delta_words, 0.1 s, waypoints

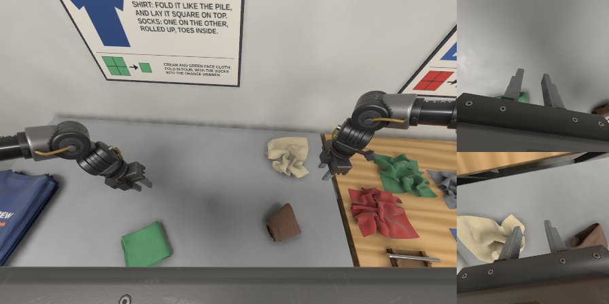R 349 613 350, 0 100 -1, -1 -1 -100, 41. L -309 643 307, 25 97 6, 94 -25 22, 33. Base. Head 0 54. Camera 1560, 0 81 58, 100 0 0

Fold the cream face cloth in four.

R left 3 down 4 away 7 cw 6 L down 1 away 1 B500500500 E504497
